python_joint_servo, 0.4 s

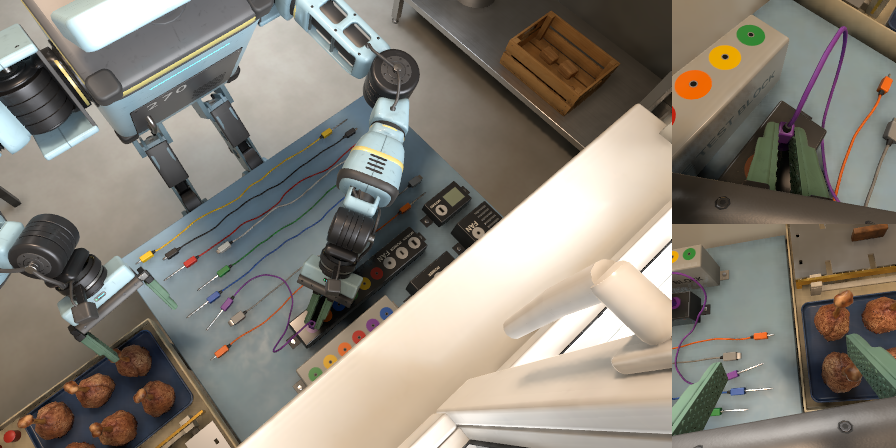R joints 141 81 -105 134 70 -69 52, 475 -335 194, 57 6 -82, 10 -99 0, 110. L joints 107 13 -92 73 87 -36 -9, 629 -88 63, 29 -65 -70, -91 -41 0, 12. Torso joints 376. Base. Camera 779 -190 991, -28 27 -92, 64 77 3
right.servo_j([2.454, 1.407, -1.828, 2.342, 1.224, -1.204, 0.905])
right.gripper.move(0.110)
left.servo_j([1.874, 0.226, -1.612, 1.268, 1.511, -0.635, -0.148])
left.gripper.move(0.012)
torso.move(0.376)
base.move(0.000, 0.000, 0.000)

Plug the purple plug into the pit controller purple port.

right.servo_j([2.461, 1.408, -1.824, 2.344, 1.230, -1.209, 0.905])
left.servo_j([1.907, 0.227, -1.643, 1.279, 1.533, -0.633, -0.132])
left.gripper.move(0.000)
torso.move(0.374)
